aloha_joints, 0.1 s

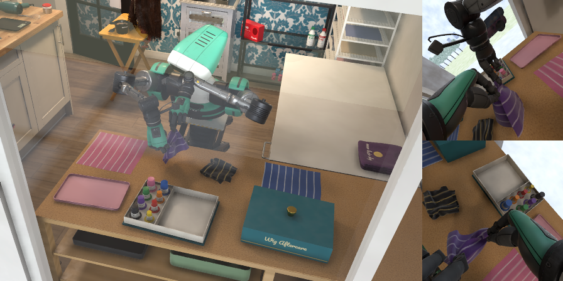R joints 133 16 -94 63 116 -88 28, 584 8 949, -52 0 -85, 77 44 -47, 0, tips 15 41 126, 25 47 125, 9 51 127, -10 43 56, -22 42 51. L joints 130 31 -74 121 67 -102 84, 500 13 992, 22 0 -97, -97 -1 -22, 0, tips 15 -41 125, 24 -45 124, 9 -53 127, -10 -43 56, -22 -42 51. Torso joints 87. Base. Camera 1863 505 1993, -79 -19 -59, -28 96 7
[2.276, 0.534, -1.297, 2.105, 1.168, -1.788, 1.469, 0.00, 0.015, -0.041, 0.125, 0.024, -0.045, 0.124, 0.009, -0.053, 0.127, -0.010, -0.043, 0.056, -0.022, -0.042, 0.051, 2.322, 0.278, -1.636, 1.108, 2.031, -1.543, 0.487, 0.00, 0.015, 0.041, 0.126, 0.025, 0.047, 0.125, 0.009, 0.051, 0.127, -0.010, 0.043, 0.056, -0.022, 0.042, 0.051, 0.087, 0.000, 0.000, 0.000]

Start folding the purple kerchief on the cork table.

[2.281, 0.536, -1.304, 2.104, 1.168, -1.781, 1.471, 0.00, 0.017, -0.063, 0.116, 0.020, -0.038, 0.121, 0.005, -0.040, 0.120, -0.011, -0.042, 0.056, -0.021, -0.041, 0.051, 2.321, 0.269, -1.640, 1.093, 2.030, -1.549, 0.489, 0.00, 0.018, 0.068, 0.116, 0.020, 0.037, 0.121, 0.005, 0.037, 0.120, -0.010, 0.044, 0.056, -0.021, 0.041, 0.052, 0.088, 0.000, 0.000, 0.000]
